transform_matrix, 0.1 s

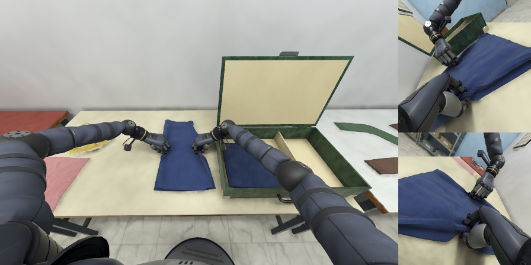R 565 87 18, -2 14 -99, -15 98 15, 0, tips 17 43 122, 22 59 126, 4 57 125, -12 53 122, -27 55 109. L 530 287 17, 3 -12 -99, -21 97 -12, 0, tips 16 -43 122, 21 -58 125, 4 -58 124, -13 -55 122, -28 -56 109. Base. Head 10 45. Camera 128 13 615, 70 12 -71, 17 -99 0
right matrix: -0.989 -0.145 -0.019 0.565 -0.147 0.979 0.145 0.087 -0.003 0.146 -0.989 0.018; gripper: 0.000; thumb: 0.017 0.043 0.122; index: 0.022 0.059 0.126; middle: 0.004 0.057 0.125; ring: -0.012 0.053 0.122; little: -0.027 0.055 0.109
left matrix: -0.976 -0.213 0.033 0.530 -0.216 0.969 -0.118 0.287 -0.006 -0.122 -0.993 0.017; gripper: 0.000; thumb: 0.016 -0.043 0.122; index: 0.021 -0.058 0.125; middle: 0.004 -0.058 0.124; ring: -0.013 -0.055 0.122; little: -0.028 -0.056 0.109
base: 0.000 0.000 0.000
head: 0.173 0.786

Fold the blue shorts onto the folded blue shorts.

right matrix: -0.989 -0.146 -0.017 0.566 -0.147 0.980 0.136 0.087 -0.003 0.137 -0.991 0.020; gripper: 0.001; thumb: 0.018 0.061 0.114; index: 0.020 0.045 0.120; middle: 0.004 0.051 0.122; ring: -0.012 0.052 0.122
left matrix: -0.976 -0.215 0.030 0.531 -0.217 0.969 -0.115 0.287 -0.004 -0.119 -0.993 0.019; thumb: 0.018 -0.059 0.114; index: 0.020 -0.045 0.120; middle: 0.004 -0.053 0.122
